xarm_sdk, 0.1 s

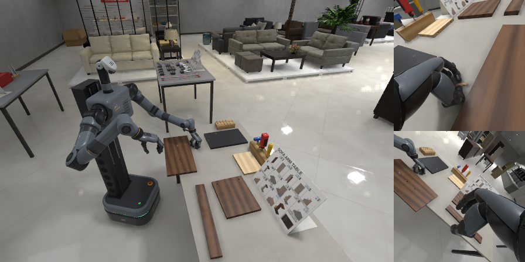R 494 -340 1105, 1 1 -100, 82 58 1, 41, tips 17 18 123, 26 76 124, 6 75 124, -15 76 121. L 595 190 719, -18 -29 -94, -96 25 11, 1, tips 17 -34 108, 25 -59 109, 6 -44 75, -13 -40 67. Base. Camera 927 -1120 1799, -19 81 -56, 98 22 -1
right.set_servo_cartesian([494.0, -339.5, 1105.0, 179.5, -0.2, 125.1])
right.set_gripper_position(367)
right.move_thumb(16.6, 17.7, 123.4)
right.move_index(26.2, 75.8, 124.3)
right.move_middle(5.6, 75.4, 124.1)
right.move_ring(-15.2, 76.1, 121.2)
left.set_servo_cartesian([594.5, 189.9, 718.9, 173.3, -19.1, -102.1])
left.set_gripper_position(10)
left.move_thumb(17.3, -34.0, 107.7)
left.move_index(25.1, -59.2, 108.9)
left.move_middle(5.6, -44.1, 74.6)
left.move_ring(-13.1, -40.2, 66.6)
base.move(0.0, 0.0, 0.0)

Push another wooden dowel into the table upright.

right.set_servo_cartesian([494.2, -339.4, 1105.0, 179.5, -0.2, 125.1])
right.set_gripper_position(368)
right.move_thumb(16.6, 17.5, 123.4)
right.move_index(25.7, 75.9, 124.3)
right.move_ring(-15.6, 76.1, 121.2)
left.set_servo_cartesian([594.0, 190.2, 717.5, 173.1, -19.0, -102.1])
left.set_gripper_position(1)
left.move_thumb(17.3, -36.0, 107.7)
left.move_index(25.1, -54.2, 108.9)
left.move_middle(5.6, -44.1, 74.7)
left.move_ring(-13.2, -39.8, 67.1)
